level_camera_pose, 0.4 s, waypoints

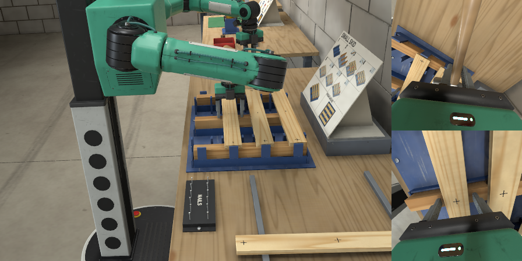R 92 667 1462, 0 100 0, 100 0 -3, 78. L 205 553 1788, 0 100 0, 92 0 38, 24. Base. Camera 749, -3 45 89, 100 6 0
R523667615500600500600500497078 L551638697500600500592500538024 B500500500

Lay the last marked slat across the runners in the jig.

R525656611499600500600501498078 L551638697500600500592500538000
